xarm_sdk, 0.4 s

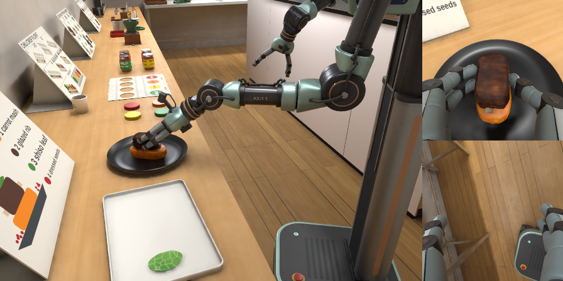R 294 -402 901, 35 -26 -90, -93 -20 -30, 126, tips 0 -75 146, 12 74 147, -12 74 147. L 626 226 858, 80 3 -60, -4 -99 -11, 41, tips 0 30 146, 12 -29 147, -12 -28 147. Base. Camera 282 1044 1298, 17 -87 -46, -98 -18 -2
right.set_servo_cartesian([293.6, -402.0, 901.1, -161.4, -18.0, -83.8])
right.set_gripper_position(850)
right.move_thumb(0.0, -74.9, 145.6)
right.move_index(11.5, 73.6, 146.7)
right.move_middle(-11.5, 73.6, 146.7)
left.set_servo_cartesian([625.7, 225.6, 857.6, -169.7, -52.6, -10.5])
left.set_gripper_position(277)
left.move_thumb(0.0, 29.6, 145.8)
left.move_index(11.5, -28.9, 146.8)
left.move_middle(-11.5, -28.3, 147.2)
base.move(0.0, 0.0, 0.0)

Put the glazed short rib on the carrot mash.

right.set_servo_cartesian([293.3, -401.9, 901.3, -161.4, -18.1, -83.8])
left.set_servo_cartesian([625.6, 226.1, 857.4, -169.7, -52.6, -10.5])
left.set_gripper_position(351)
left.move_thumb(0.0, 36.9, 145.8)
left.move_index(11.5, -36.1, 146.8)
left.move_middle(-11.5, -36.3, 147.2)
base.move(-0.1, 0.2, 0.0)
